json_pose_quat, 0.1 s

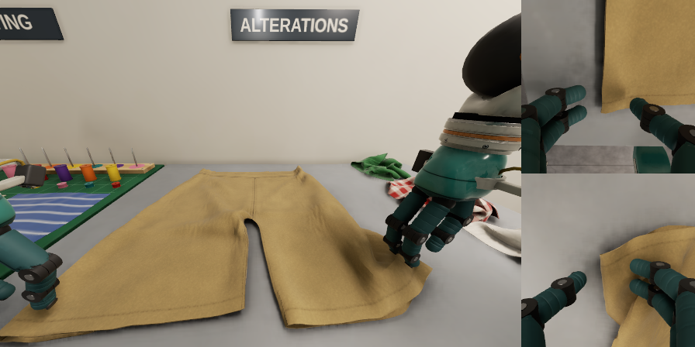R 386 -233 806, -1 5 -100, -28 96 5, 43, tips 0 -31 146, 12 30 147, -12 30 147. L 319 272 801, 0 -3 -100, 1 -100 3, 44, tips 0 31 146, 12 -30 147, -12 -30 147. Base. Head 0 23. Camera 195 0 1002, 92 0 -39, 0 -100 0
{"right": {"position": [0.386, -0.233, 0.806], "rotation": [0.000, -0.139, 0.990, 0.024], "gripper": 0.043, "thumb": [0.000, -0.031, 0.146], "index": [0.012, 0.030, 0.147], "middle": [-0.012, 0.030, 0.147]}, "left": {"position": [0.319, 0.272, 0.801], "rotation": [0.016, 1.000, 0.004, -0.003], "gripper": 0.044, "thumb": [0.000, 0.031, 0.146], "index": [0.012, -0.030, 0.147], "middle": [-0.012, -0.030, 0.147]}, "base": [0.000, 0.000, 0.000], "head": [-0.002, 0.400]}

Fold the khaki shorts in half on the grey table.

{"right": {"position": [0.386, -0.231, 0.793], "rotation": [0.001, -0.140, 0.990, 0.024], "gripper": 0.044, "thumb": [0.000, -0.032, 0.146]}, "left": {"position": [0.319, 0.269, 0.790], "rotation": [0.016, 1.000, 0.004, -0.002]}}
